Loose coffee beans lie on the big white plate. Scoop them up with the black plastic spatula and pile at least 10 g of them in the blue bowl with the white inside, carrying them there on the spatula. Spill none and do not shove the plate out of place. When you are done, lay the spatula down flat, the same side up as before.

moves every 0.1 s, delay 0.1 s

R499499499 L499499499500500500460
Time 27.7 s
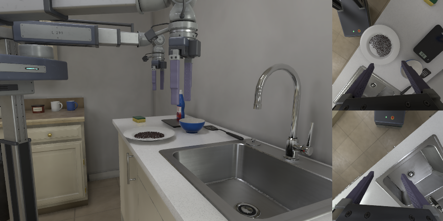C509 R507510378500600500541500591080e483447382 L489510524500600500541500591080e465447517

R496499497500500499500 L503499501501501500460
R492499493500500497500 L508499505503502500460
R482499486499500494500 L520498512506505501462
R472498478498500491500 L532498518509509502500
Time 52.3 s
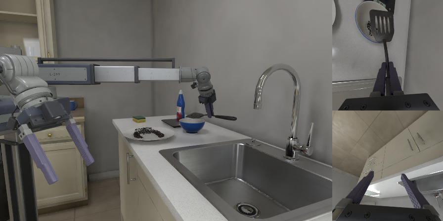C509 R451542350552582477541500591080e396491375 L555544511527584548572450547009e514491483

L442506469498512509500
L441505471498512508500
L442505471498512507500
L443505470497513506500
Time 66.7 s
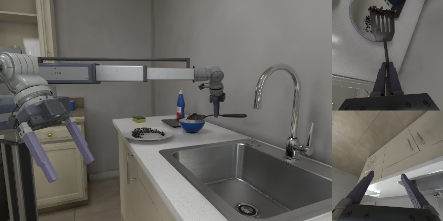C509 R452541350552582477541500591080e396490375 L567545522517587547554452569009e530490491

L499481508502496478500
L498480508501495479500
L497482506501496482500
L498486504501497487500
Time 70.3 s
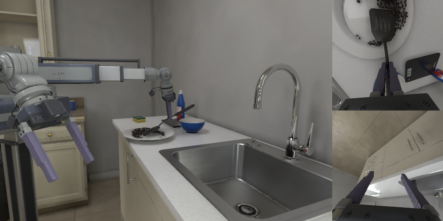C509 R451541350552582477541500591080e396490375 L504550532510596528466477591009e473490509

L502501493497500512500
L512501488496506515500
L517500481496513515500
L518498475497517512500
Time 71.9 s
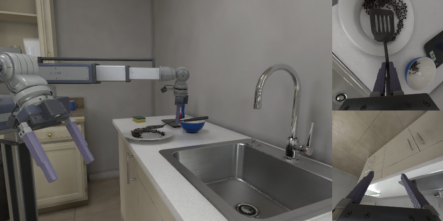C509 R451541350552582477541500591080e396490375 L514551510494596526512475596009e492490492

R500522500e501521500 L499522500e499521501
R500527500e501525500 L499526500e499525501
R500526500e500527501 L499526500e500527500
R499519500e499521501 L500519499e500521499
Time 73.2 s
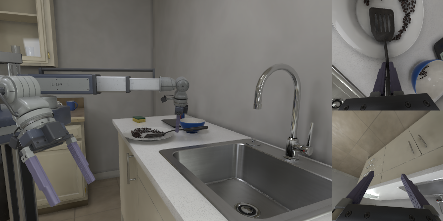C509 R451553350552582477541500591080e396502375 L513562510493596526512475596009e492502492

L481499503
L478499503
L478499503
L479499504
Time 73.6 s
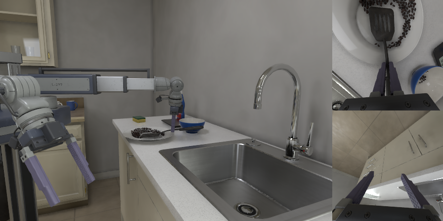C509 R451553350552582477541500591080e396502375 L507562511495596526512475596009e485502493

L480499503500501499500
L483499498500506499500
L488499493500511499500
L493499491500511500500
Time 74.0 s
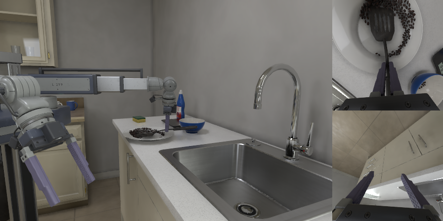C509 R451553350552582477541500591080e396502375 L500562512496597526514475596009e477502494

L496499495500507500500
L500499503500496500500
L501499511500486501500
L501499516500480503500
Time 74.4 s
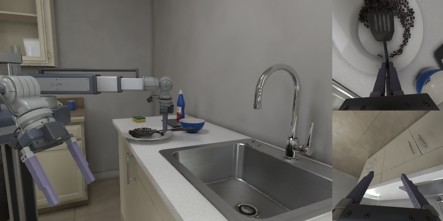C509 R451553350552582477541500591080e396502375 L498562510499597526522475594009e474502492

L500498516500480505500
L498497513501483508500
L498495508501488510500
L498495504500493508500
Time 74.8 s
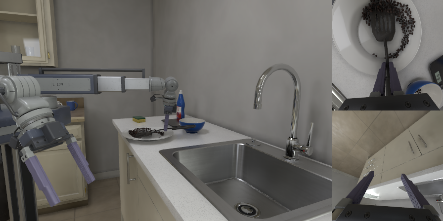C509 R451553350552582477541500591080e396502375 L499562516487596525500475597009e481502498

L499496502500497506500
hold
L500498500
hold
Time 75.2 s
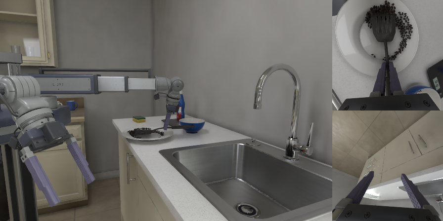C509 R451553350552582477541500591080e396502375 L498561517477594524496475597008e487502499

hold
hold
hold
L500499500
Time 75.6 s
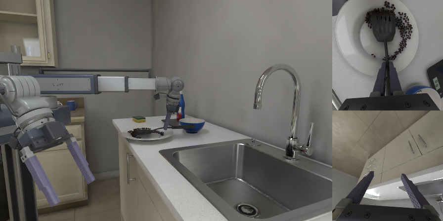C509 R451553350552582477541500591080e396502375 L498561517477594524496474597008e487502499

hold
hold
R500497500 L500497500
R500490500e500491501 L500490500e501491500
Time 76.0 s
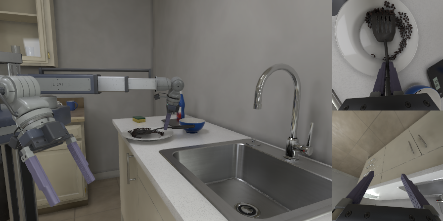C509 R451553350552582477541500591080e396502375 L498561517477594524496475597008e487502499

R500481500e500482501 L500481500e501482500
R499473500e499476501 L500473499e502476499
R499471500e498474501 L499471499e501474499
R499474499e500475500 L499473499e500475500
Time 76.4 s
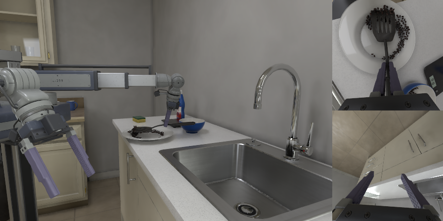C509 R452548350552582477541500591080e396496375 L499556517477594524496475597008e488496499

R500481499e501482500 L499481500e500482501
L500490500
hold
hold
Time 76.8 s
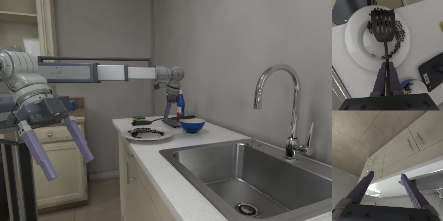C509 R451540350552582477541500591080e396489375 L498548517477594524496475597008e487489499

hold
hold
hold
hold
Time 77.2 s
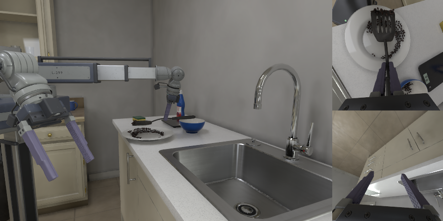C509 R451541350552582477541500591080e396489375 L498549517477594524497474597008e488489499

hold
hold
hold
L502499499499501500500
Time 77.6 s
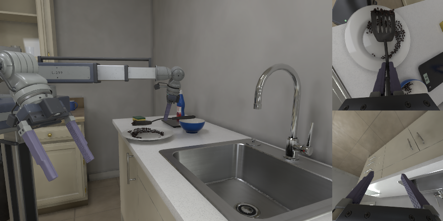C509 R451541350552582477541500591080e396489375 L498549517477594524497474597008e488489499

L506499499498502501500
L513500498496504502500
L519500497494506503500
L527500498494509503500
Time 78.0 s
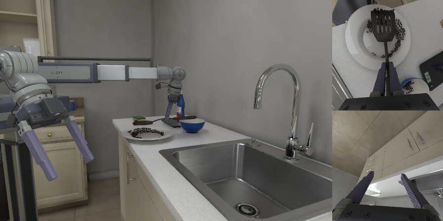C509 R451541350552582477541500591080e396489375 L501549517477595522499477597008e490489500

L533499499494511503500
L538499500497513502500
L541499499498514501500
L542499497500515500500
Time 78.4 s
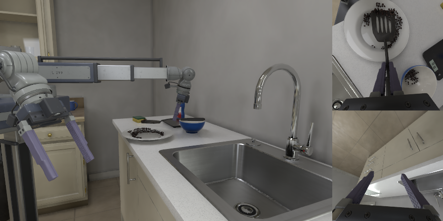C509 R451541350552582477541500591080e396489375 L510549516475595519511483598008e502489502

L542499496500516500500
L540499496501516500500
L539499497500515500500
L538499499500514499500
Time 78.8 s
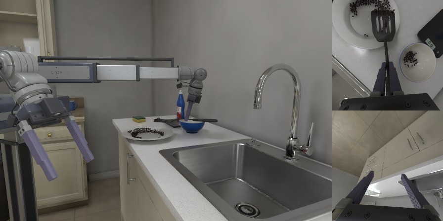C509 R452541350552582477541500591080e396489375 L528549515479595523532484593008e515489499

L537499500500515499500
L536499501500515500500
L535499501500515500500
L535499502500515500500
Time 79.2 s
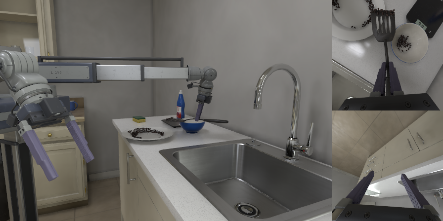C509 R452541350552582477541500591080e396489375 L540549515484595526547484587008e526489496

L533499502500515499500
L531499503501514500500
L529499503501513500500
L524499503500511500500
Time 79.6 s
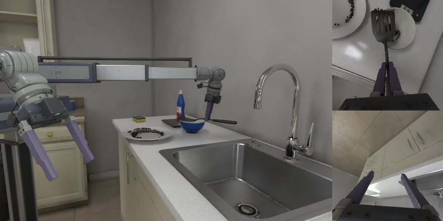C509 R452541350552582477541500591080e396489375 L554549516490595529564484575008e535489496

L518499503500509500500
L512499502500507499500
L507499501
L503499500500502500500
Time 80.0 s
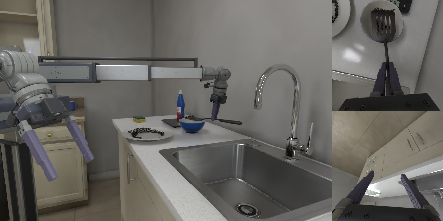C509 R452541350552582477541500591080e396489375 L562549517493595530573484566008e541489496

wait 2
L499498500
hold
L499498500501500499500
L500497501503500496500
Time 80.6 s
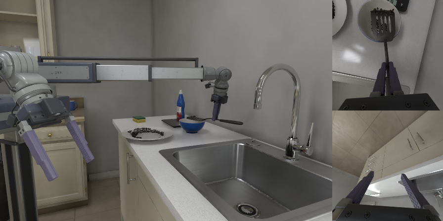C509 R452541350552582477541500591080e396489375 L563549517494595530574484565008e542489496

L502495502506499492500
L503492504509499487500
L504489505509498482500
L503487506508498480500
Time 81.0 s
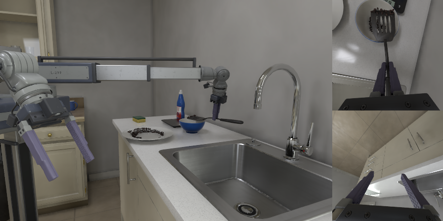C509 R452541350552582477541500591080e396489375 L564548518502593536572474564008e538489494

L503486507506497479500
L503484507505497479500
L503483507503496478500
L501482506502496478500
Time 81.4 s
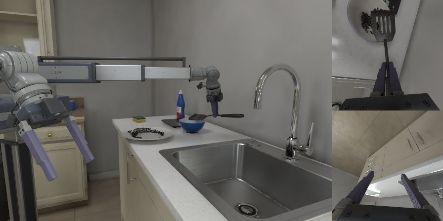C509 R452541350552582477541500591080e396489375 L566544520524586544560451563008e525489492

L498481506500495478500
L496480506499495479500
L496481505499495482500
L498485504500497487500
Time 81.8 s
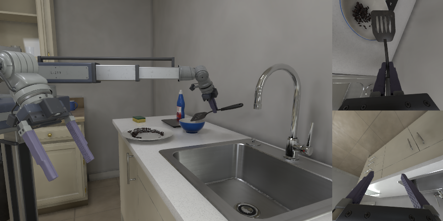C509 R452541350552582477541500591080e396489375 L566537523544577547540437566008e513489492

L501494502502499497500
L505505500503502509500
L508512498504504517500
L507515497504504521500
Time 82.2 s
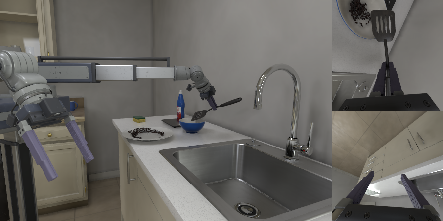C509 R451541350552582477541500591080e396489375 L566535524549573549534433566008e510489492

L503514496503504522500
L499512495502503522500
L494511491500503522500
L489511486498502521500
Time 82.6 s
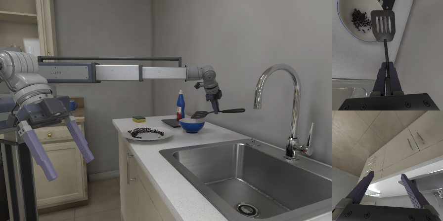C509 R452541350552582477541500591080e396489375 L568540522530581550555443561008e524489490

L478511480495501519500
L464510476492499516500
L451509475492497512500
L444506477492496509500
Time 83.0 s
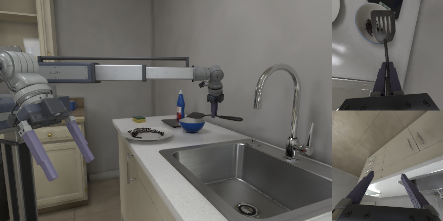C509 R452541350552582477541500591080e396489375 L561545516509589545568461562008e529489487

L443505478493495507500
L444504477493495506500
L448505474492495504500
L454506469490494500500
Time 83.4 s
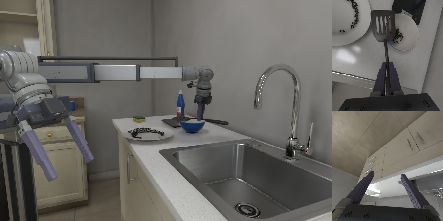C509 R451541350552582477541500591080e396489375 L542547509499592538568473568008e516489485

L461507465488494497500
L466506462487494494500
L471505466487496491500
L476503472487497488500
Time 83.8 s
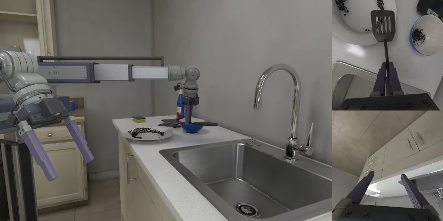C509 R451541350552582477541500591080e396489375 L524550496498597524562483577008e500489482

L480501486487499486500
L484499503488499485500
L489497520491497488500
L494497531495493493500
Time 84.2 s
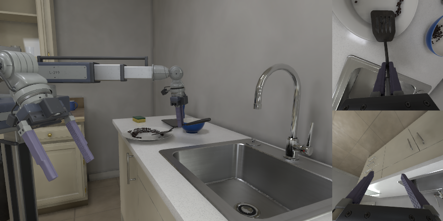C509 R451541350552582477541500591080e396489375 L516551489513599507557486581008e483489485

L499498537498488497500
L501499539500483499500
L500499540500480500500
L497499538500478500500
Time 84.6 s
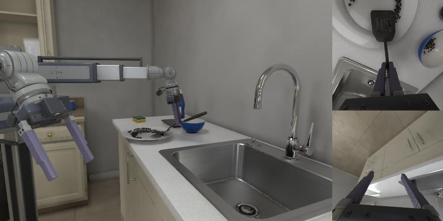C509 R451541350552582477541500591080e396489375 L515551502519598505545487588008e478489497

L494499537500478500500
L492499534501478500500
L489499532501478500500
L487499530501478500500
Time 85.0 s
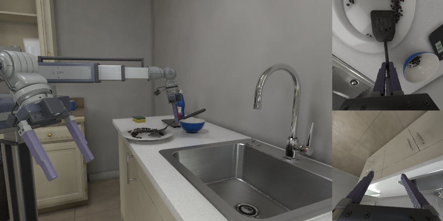C509 R451541350552582477541500591080e396489375 L514551514517598509522487597008e478489506

L484499528500478499500
L481499525500478500500
L478499521500478500500
L477499516501478500500
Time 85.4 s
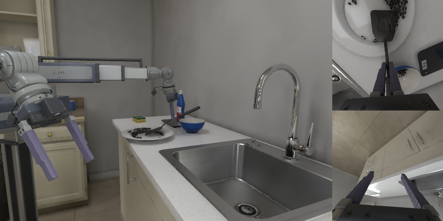C509 R451541350552582477541500591080e396489375 L509551527514598514490487599008e475489512

L479499511500481501500
L484500504500487503500
L494501498498494508500
L507501492497501513500
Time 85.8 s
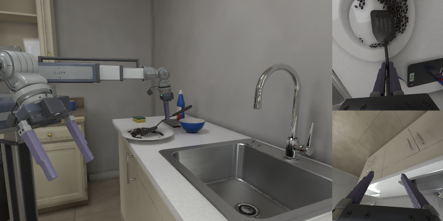C509 R451540350552582477541500591080e396489375 L501551531509598517467487594008e471489515

L516501485496509515500
L520500478497515513500
L518499472498519510500
L516498468499520507500
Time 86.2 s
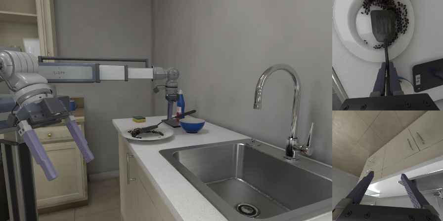C509 R452541350552582477541500591080e396489375 L504551528495599513474486595008e485489513

L514498468499521504500
L513499468499520502500
L510499473500517501500
L507499479500512501500
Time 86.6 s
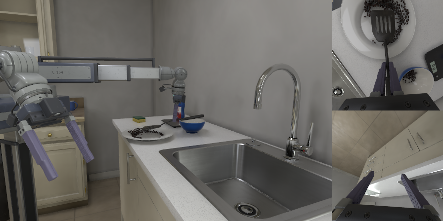C509 R452541350552582477541500591080e396489375 L511551515490598514504486599008e492489503

L503499488500507500500
L501499495
hold
hold
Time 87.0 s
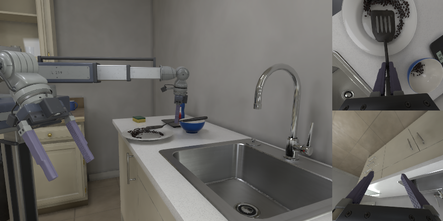C509 R452541350552582477541500591080e396489375 L513551510491598516515486598008e493489498

hold
R499502500 L500501500
R499508500e499510501 L500508500e501510500
R500517500e500518500 L499517500e501518500
R500524500e501524500 L499524500e500524500
